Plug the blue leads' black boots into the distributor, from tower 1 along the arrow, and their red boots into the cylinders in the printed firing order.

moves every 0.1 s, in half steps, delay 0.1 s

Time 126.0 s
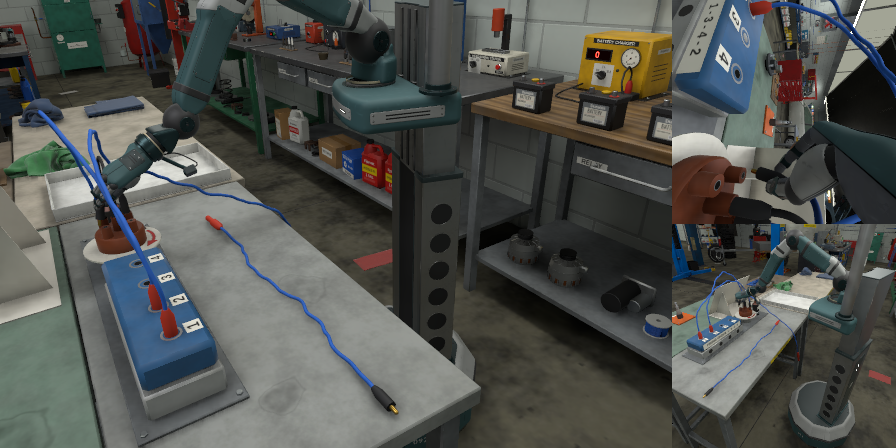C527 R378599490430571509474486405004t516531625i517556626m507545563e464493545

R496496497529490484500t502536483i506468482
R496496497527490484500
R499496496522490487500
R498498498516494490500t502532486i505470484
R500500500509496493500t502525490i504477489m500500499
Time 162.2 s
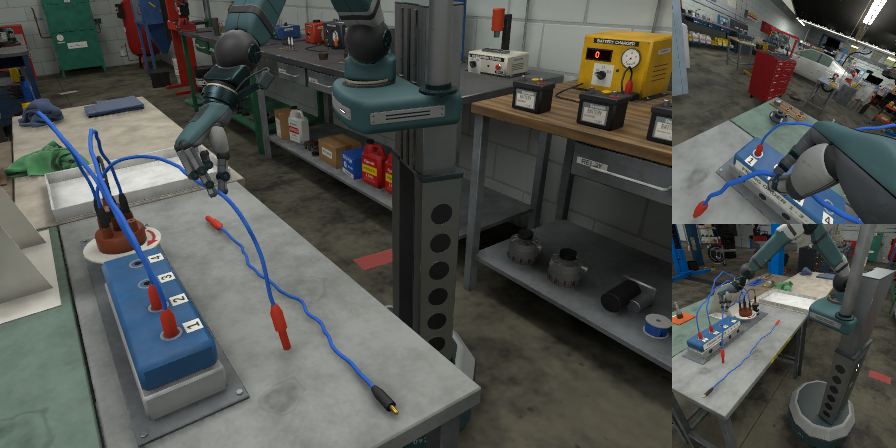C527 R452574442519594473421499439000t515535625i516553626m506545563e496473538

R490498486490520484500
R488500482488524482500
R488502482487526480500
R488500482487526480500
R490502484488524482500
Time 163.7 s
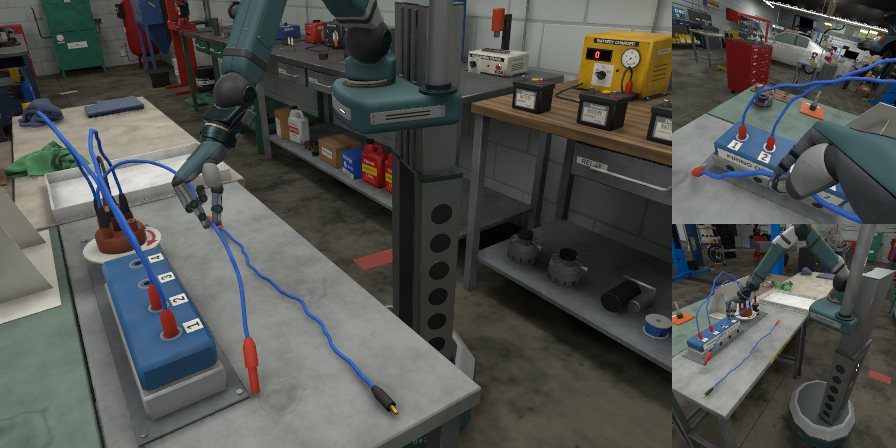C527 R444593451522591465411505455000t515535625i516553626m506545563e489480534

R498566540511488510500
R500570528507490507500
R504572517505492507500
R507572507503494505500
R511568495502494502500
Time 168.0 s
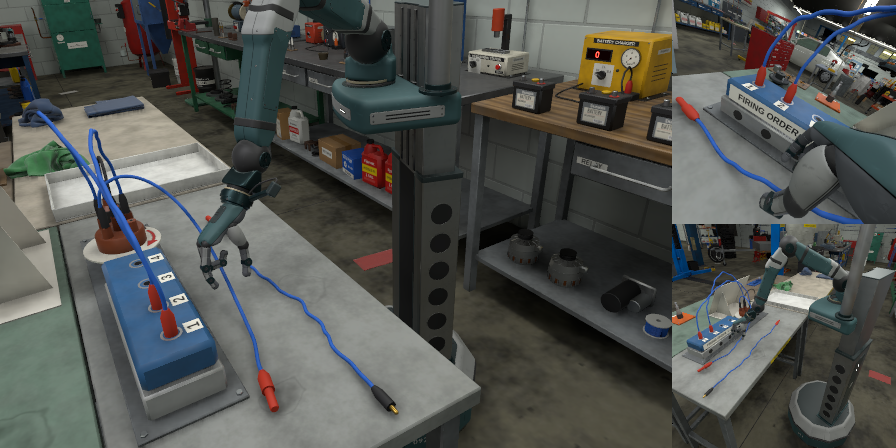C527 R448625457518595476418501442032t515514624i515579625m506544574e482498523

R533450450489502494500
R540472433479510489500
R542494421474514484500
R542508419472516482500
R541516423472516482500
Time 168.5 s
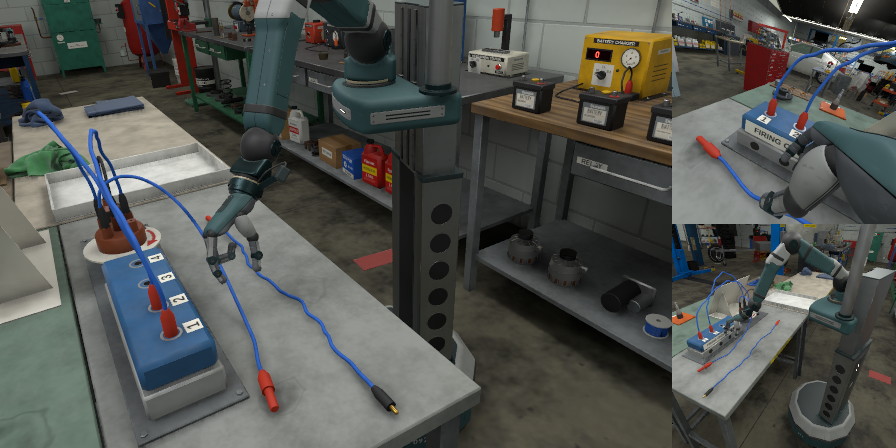C527 R457615441523590462415499447032t515514624i515579625m506544574e489495521

R539516425471516480500
R539522425473514480500
R541534423475510480500
R538546431478508483500
R533556442486504488500
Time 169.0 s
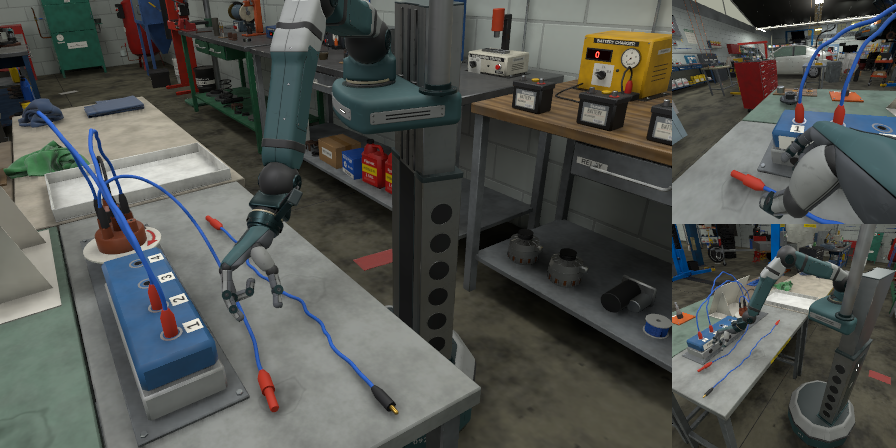C527 R468620419532572438409504458032t515514624i515579625m506544574e494510511

R522550459493500495500
R511536477
R505520491
R503510496
R500506498500500500500
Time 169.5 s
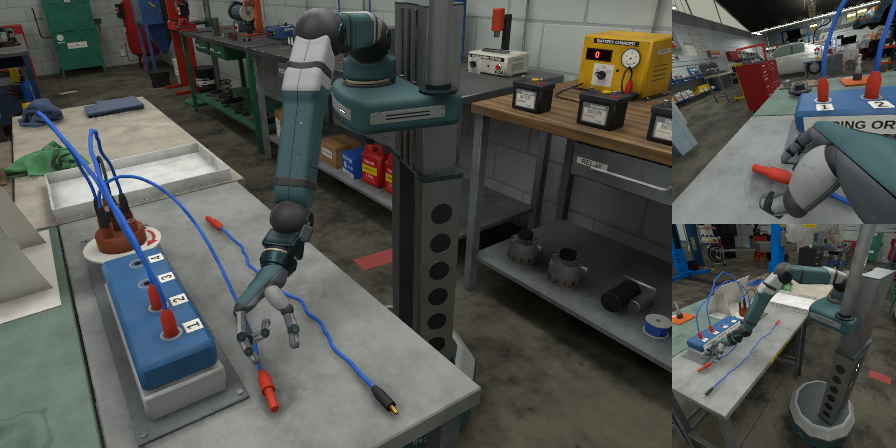C527 R473631409535566433409507458032t515514624i515579625m506544574e496525507

R500502498
R500500500
hold
hold
R498500500t500502500i500499500
R493508493497500504500t500506500i500495500
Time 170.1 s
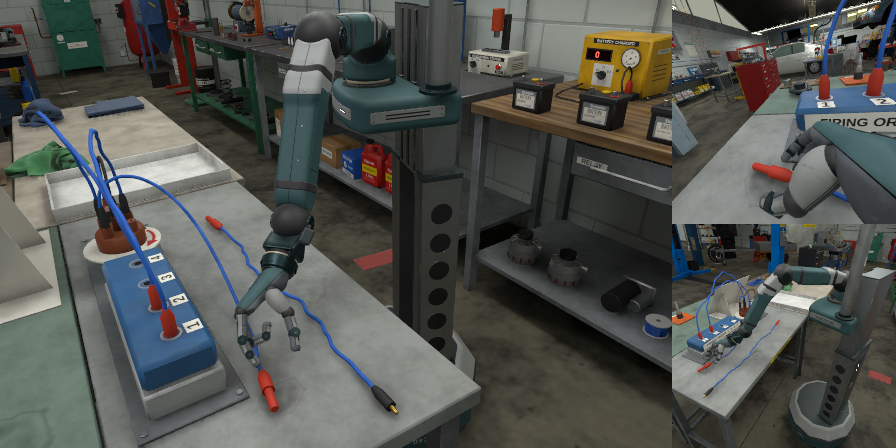C527 R474632409536566433409507458032t515514624i515579625m506544574e496526506

R486518484495500505500
R483530479493500505500t500505500i500495500
R481536479493500505500t500504500i500495500
R486534488495500503500t500504500i500495500
R491528495t500504500i500495500
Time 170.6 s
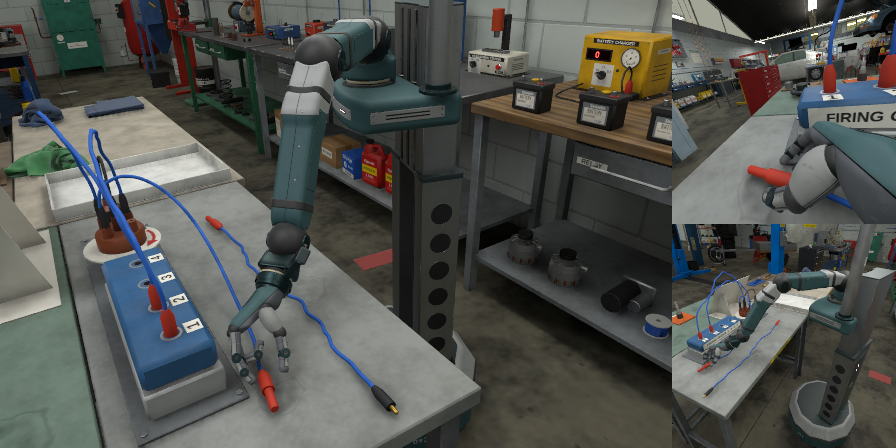C527 R470638404533564431409502458023t515521625i515573625m506544574e495537506

R496516499t500504500i500495500
Rt500505500i500495500
Rt500505500i500495500
Rt500505500i500495500
Rt500505500i500495500
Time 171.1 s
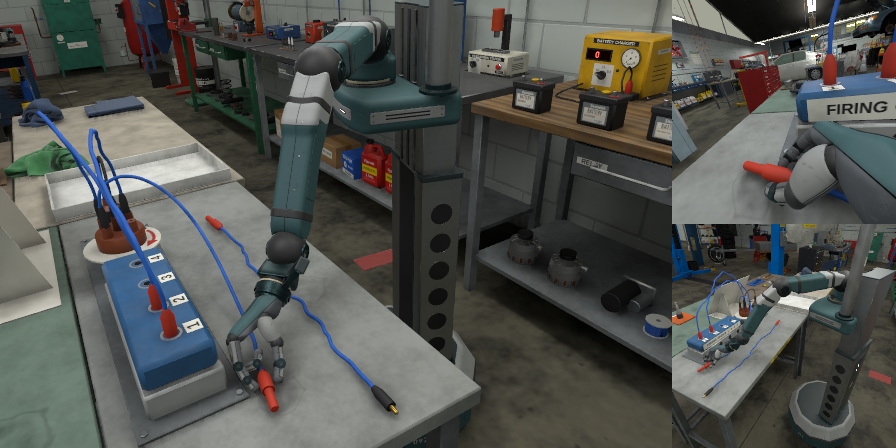C527 R469642404533564430409501458012t516528625i515565625m506544574e495542506

Rt499505500i500495500
Rt499500500i500499500
R500498502t501511496i502489496m500500498
R497484504t502522492i504478491m500500497
R497466510500500502500t503531487i505471486
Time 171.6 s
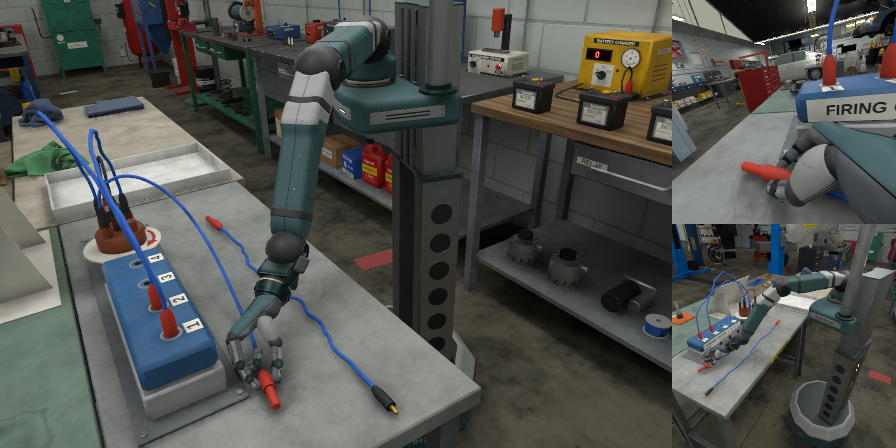C527 R469641404533564430409501458006t515531624i516561625m506544574e495541506

R495444520t503529488m500500497
R492428527503498507500m500500497
R491422537508494515500i504474488m500500497
R493426548511488522500t505526489m500500497
R495442550512486528500
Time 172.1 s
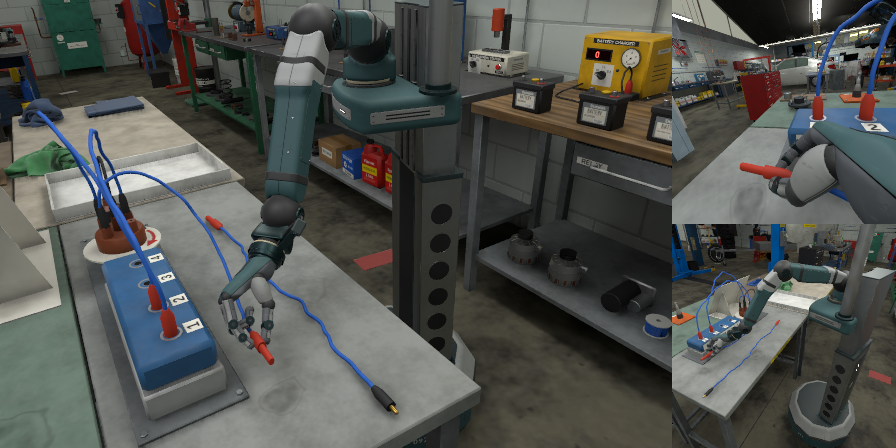C527 R467627410530567432410496456001t515535623i517559624m506544569e494523508

R497456548512484528500m500500497
R497464546514484528500
R498466544514482530500
R498468544514482530500m500500497
R498468544514482528500
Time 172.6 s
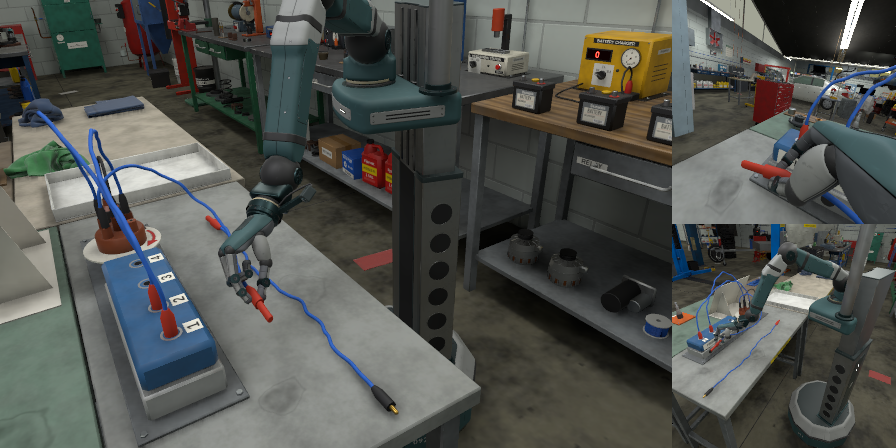C527 R465614425518582446422478441001t516534623i516558624m506544566e493505514

R496468544514484528500
R495468546514484528500
R493470546516484529500
R492472543516482529500
R490472543516484529500
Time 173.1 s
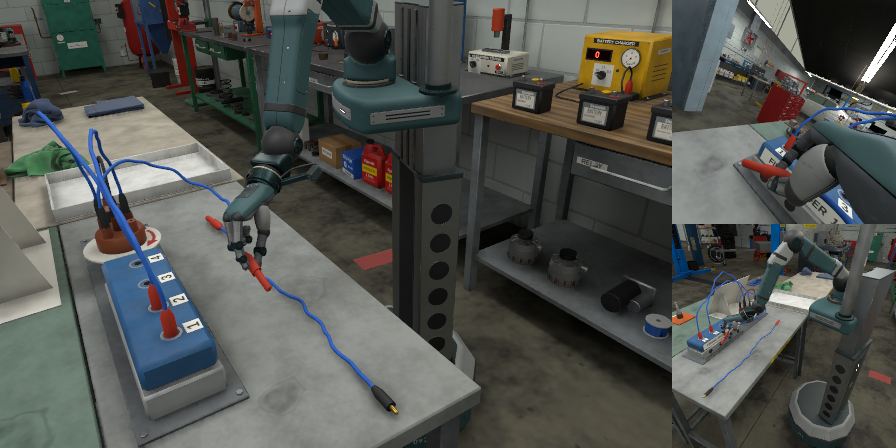C527 R463606438501591459441468426002t516534623i516558624m507544563e494492521

R488472543516484527500
R484474542516484527500
R482476542516484529500
R480478542516484529500
R476480541516484529500
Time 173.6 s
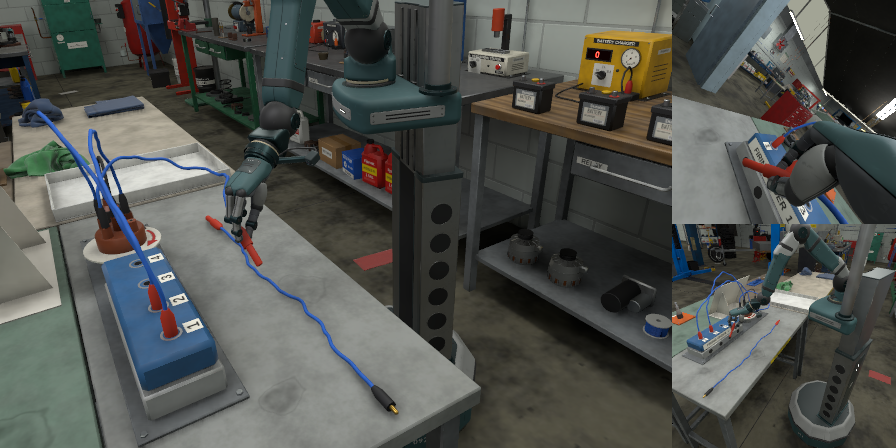C527 R458599450482594472462467414002t517534624i516558624m507544563e494483529

R472482542516486527500
R470482540518486527500
R466484540518486527500
R462486539518486529500
R460488541518486529500
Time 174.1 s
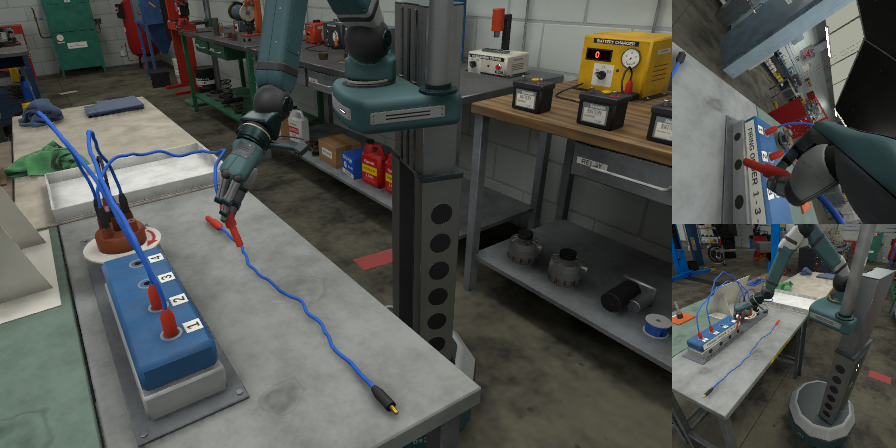C527 R449594461461590482483474405002t517534624i516558624m507544563e494476535

R458488540520486527500
R456488538520486527500
R452488538520486527500
R439492530521488525500
R425496518521490523500t501526488m500501499
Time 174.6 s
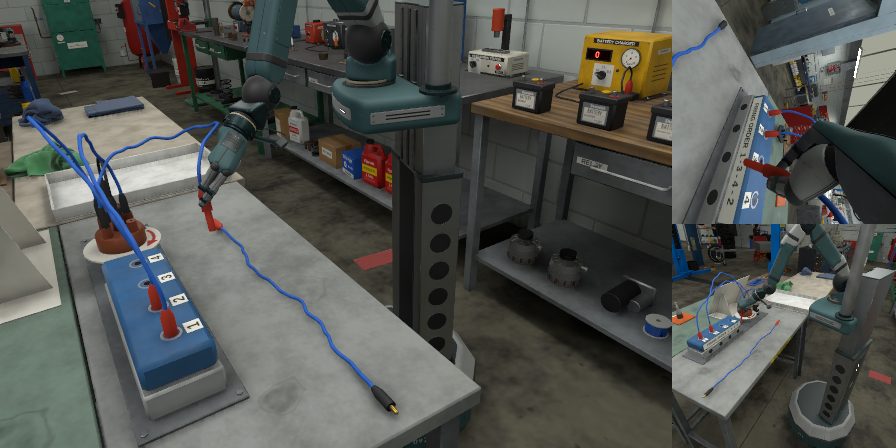C527 R437591472440579491501490401001t518534624i516558624m507544563e491474541

R416500496516496516500
R414504478509500509500
R426506469503502505500
R438506469500504502500
R444506468
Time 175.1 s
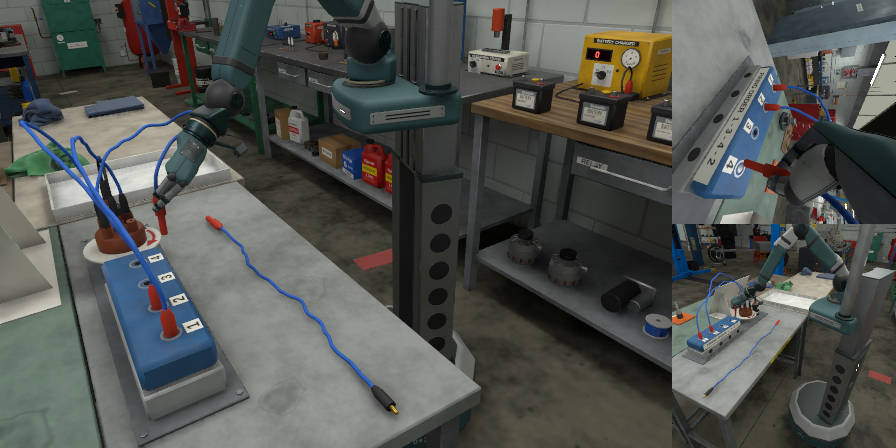C527 R415591468432573498503500400002t518535623i516558624m507545562e483480539

R448506470500504500500
R459504476
R474502484
R487502492
R493500495
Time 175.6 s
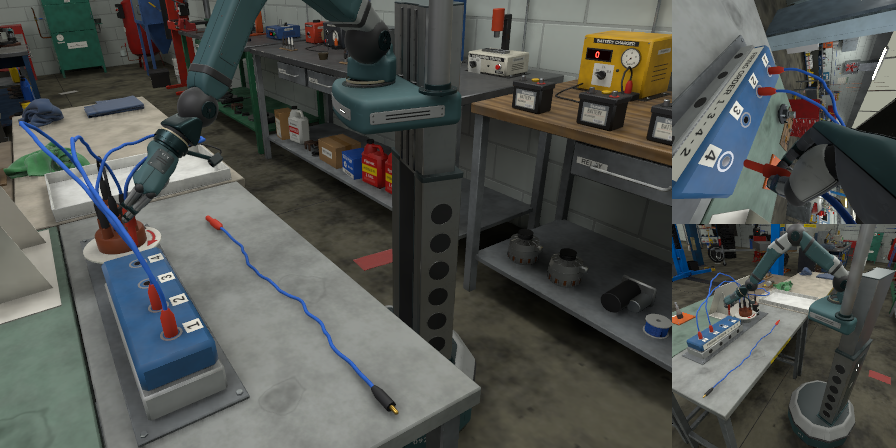C527 R405593462432573500501500400002t518535623i516558624m507545562e478487536

Rt500525489
hold
hold
hold
hold
R500506500504498501500
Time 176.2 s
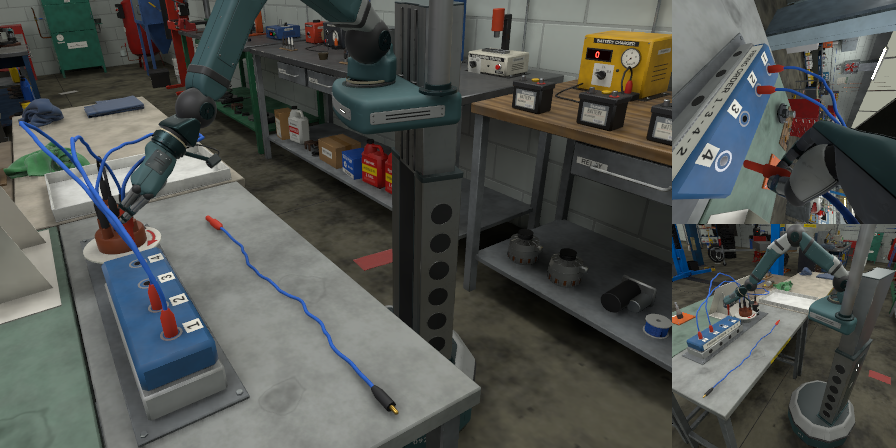C527 R404593461432573500501500400002t517535623i516558624m507545562e477488535

R500514498506496501500
R500524498510494499500
R500528498512494500500
R500526500508496501500
R500520500504498501500
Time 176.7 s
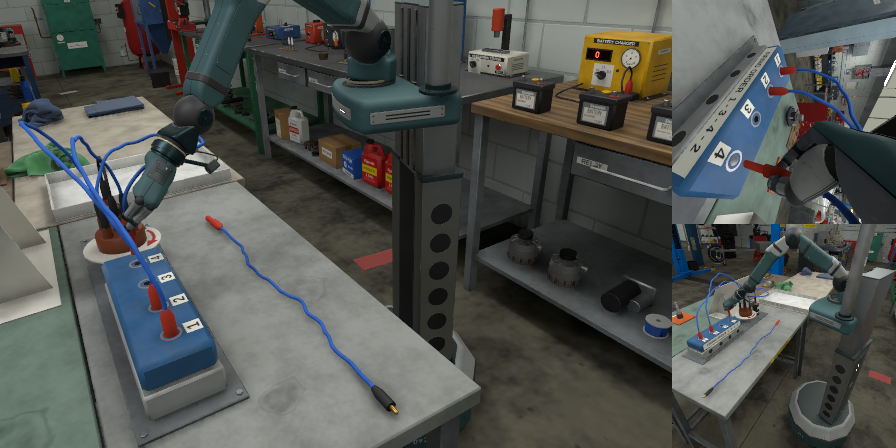C527 R404598461431573502505508400002t517535623i516559624m507545562e476491534

R500512500
R500506500
hold
hold
hold
R502506500t500527489i506473487
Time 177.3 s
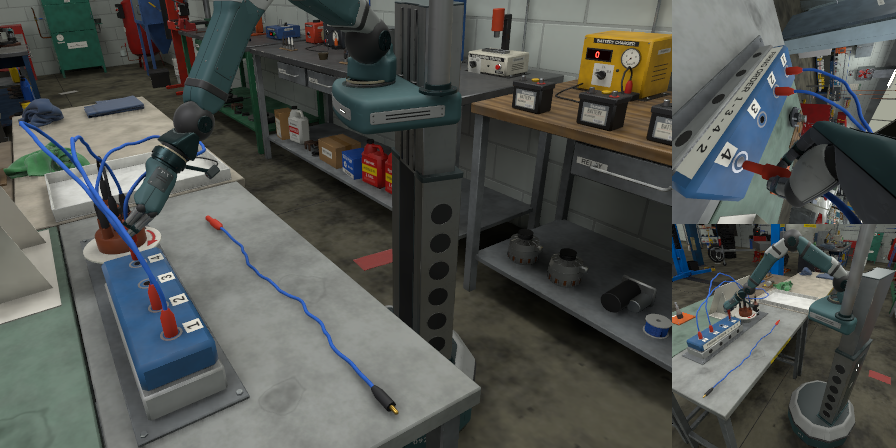C527 R404601461431573502506509401004t517533624i516560625m507545562e475493533

R502510498
R500512498
R500512500
R500512500
R500512500
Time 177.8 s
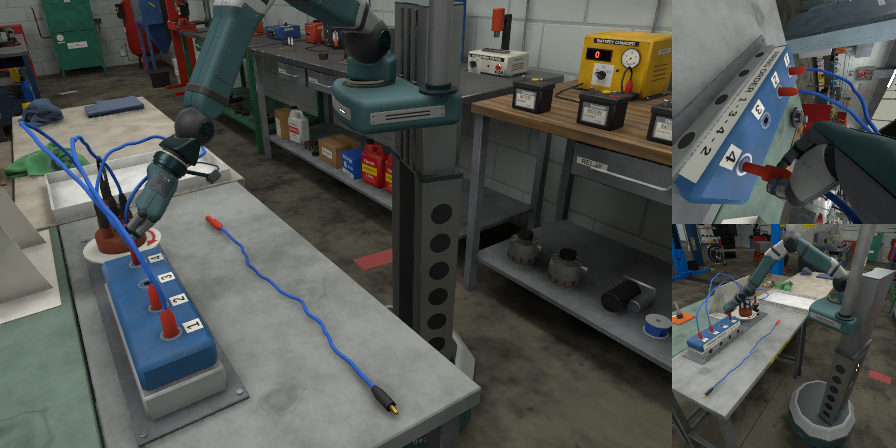C527 R404603461431573502506508401006t515531624i516560625m507545562e475494532

hold
hold
R500510502
hold
Rt504530488i505472487
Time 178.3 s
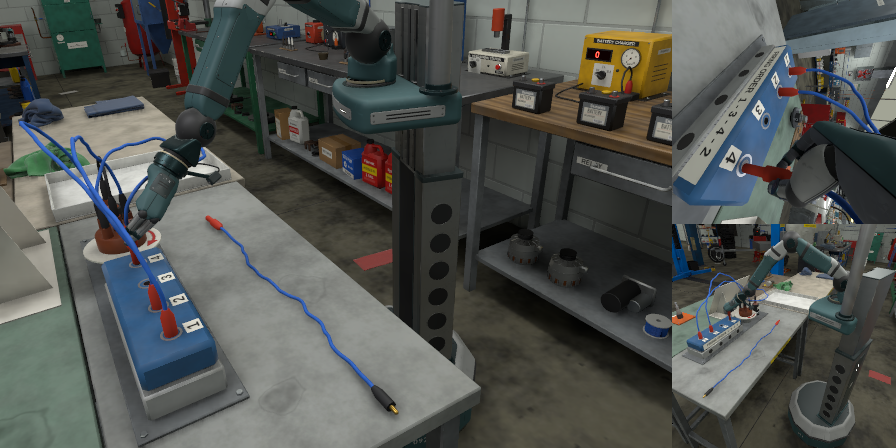C527 R404603460431572502506508400006t513531624i515560625m507545562e474495532

R500502502
R500492502
R498490502
R500490502
R500494500t505530487
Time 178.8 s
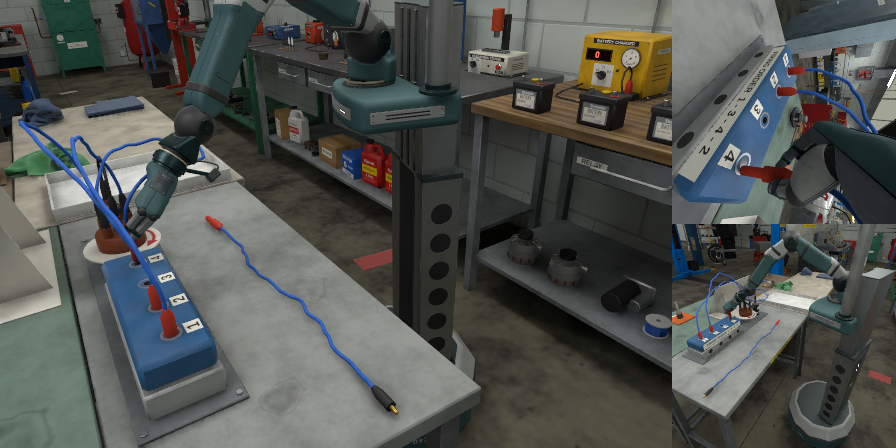C527 R404602461431573502506508401006t513531624i517560625m507545562e475494532

hold
hold
hold
hold
hold
R500498500t506530487
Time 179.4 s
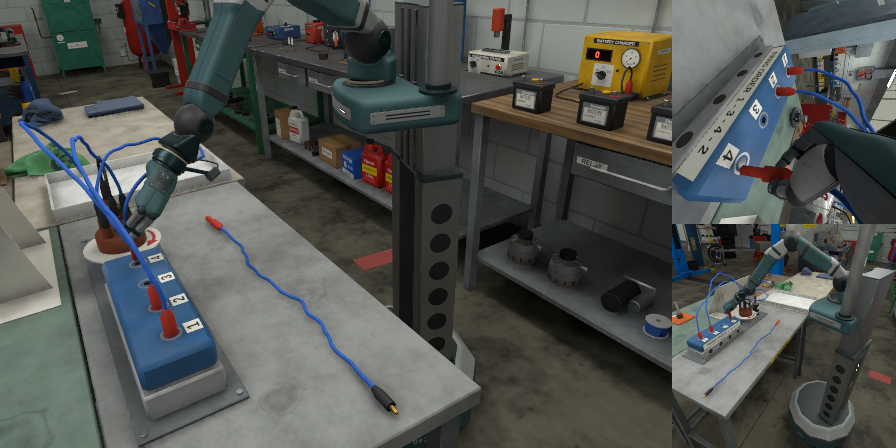C527 R404602461431573502506508401006t514532624i517560625m507545562e475494532

hold
R502498498492504497500
R505500495486510496500
R505504497490508497500
R502510500496502497500
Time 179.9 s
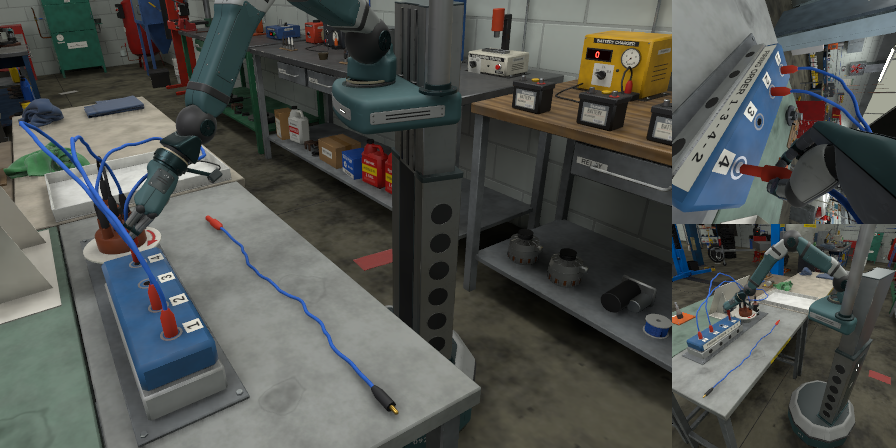C527 R404602460433574501502502400006t515532624i517560625m507545562e475493532

R500512500
R500512500500500500500
Rt506530487
hold
hold
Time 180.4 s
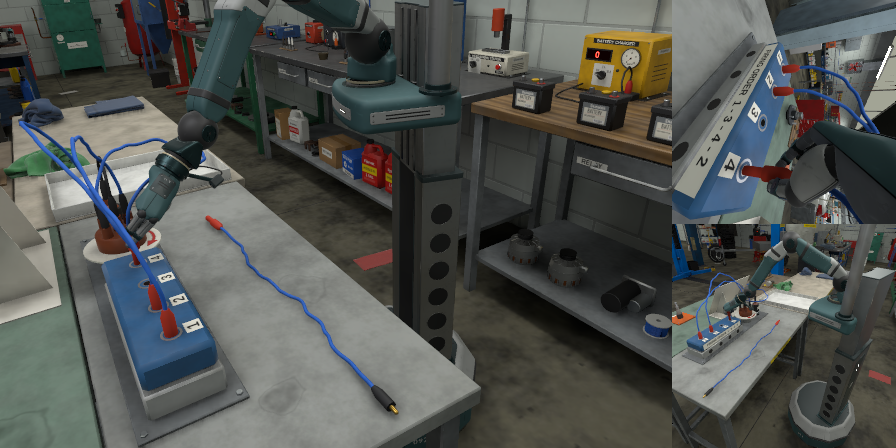C527 R404604460433574501501502400006t515532624i517560625m507545562e474495531

hold
hold
R502500498
hold
hold
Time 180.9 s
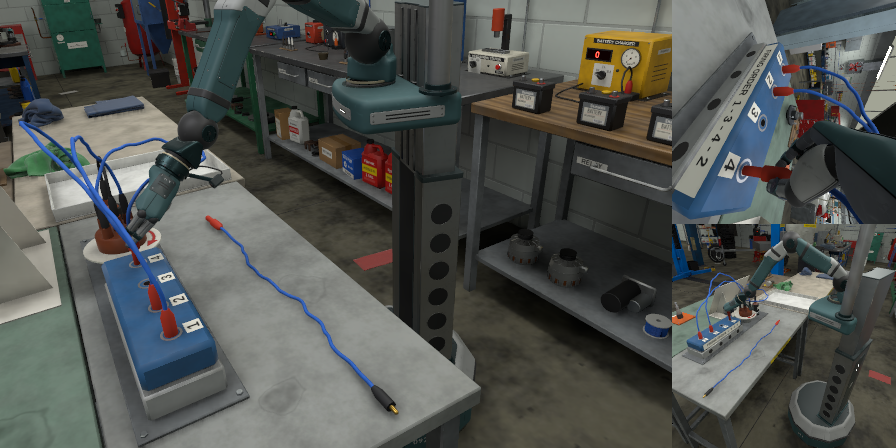C527 R404604460433574501501502400006t515532624i517560625m507545562e474495531

hold
R500502502t508536482i506466481
R497506506t508538481i506465480
R499512506
R500520502
R500524500
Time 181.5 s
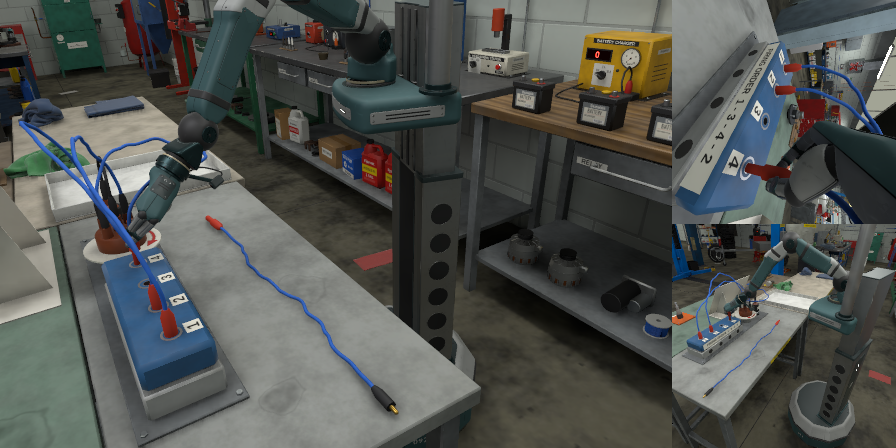C527 R404605461433574501501502400006t517532624i516560625m507545562e474496531

R502524500
R504528503
R504532503
R504536503500500498500
R504542503t505537481i508464479
